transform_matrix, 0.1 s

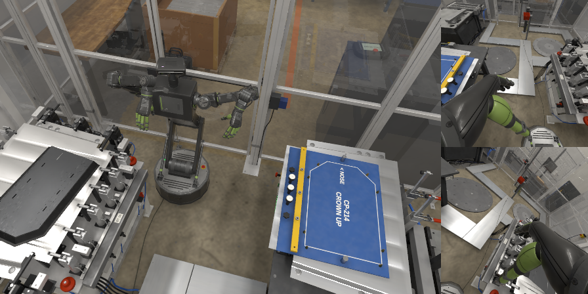R 421 22 625, 0 -1 -100, 100 0 0, 96, tips 15 -12 123, 21 106 124, 4 106 125, -13 107 122, -28 104 102. L 316 428 561, 1 -60 -80, -92 -31 23, 96, tips 15 12 123, 21 -106 124, 4 -106 125, -13 -107 122, -28 -104 102. Base. Camera 1491 613 1865, -62 -11 -78, -20 98 3
right matrix: 0.004 1.000 0.005 0.421 1.000 -0.004 -0.007 0.022 -0.007 0.005 -1.000 0.625; gripper: 0.096; thumb: 0.015 -0.012 0.123; index: 0.021 0.106 0.124; middle: 0.004 0.106 0.125; ring: -0.013 0.107 0.122; little: -0.028 0.104 0.102
left matrix: 0.388 -0.921 0.009 0.316 -0.733 -0.315 -0.603 0.428 0.559 0.228 -0.798 0.561; gripper: 0.096; thumb: 0.015 0.012 0.123; index: 0.021 -0.106 0.124; middle: 0.004 -0.106 0.125; ring: -0.013 -0.107 0.122; little: -0.028 -0.104 0.102
base: 0.000 0.000 0.000

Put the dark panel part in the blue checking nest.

right matrix: 0.005 1.000 0.005 0.422 1.000 -0.005 -0.007 0.022 -0.007 0.005 -1.000 0.625
left matrix: 0.546 -0.838 0.017 0.353 -0.516 -0.351 -0.781 0.420 0.661 0.418 -0.624 0.521
